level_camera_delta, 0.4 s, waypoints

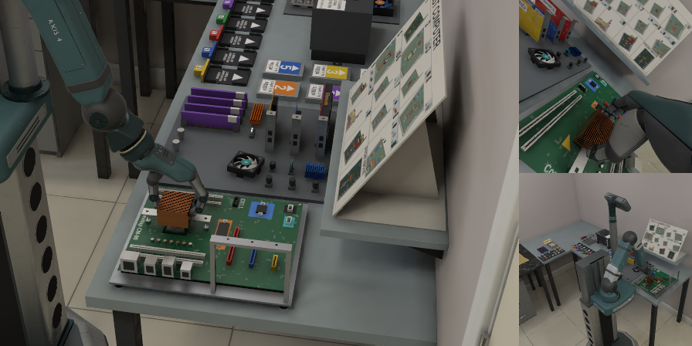R -132 966 1179, 0 100 1, 99 0 -14, 53, tips 15 12 124, 24 80 126, 6 80 126. Base. Camera 1040, 1 60 80, 100 -2 0

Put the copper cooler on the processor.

R500502500500500500485t501521497i499489499m500489498 B500500500
